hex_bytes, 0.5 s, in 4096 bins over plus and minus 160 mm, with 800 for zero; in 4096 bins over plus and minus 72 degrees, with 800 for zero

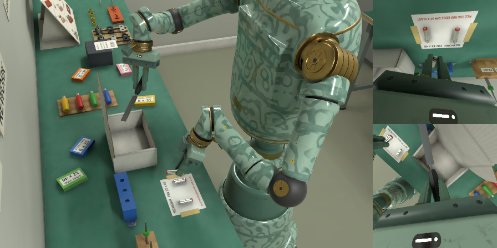R -133 742 1048, -7 96 -28, -97 0 25, 18. L 5 894 816, -42 90 -12, 6 -11 -99, 13. Base. Camera 984, 2 65 76, 100 -3 0

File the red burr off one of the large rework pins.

80A8007FA8017F5802FFF4EB65156E88E73ED03FFF800800800
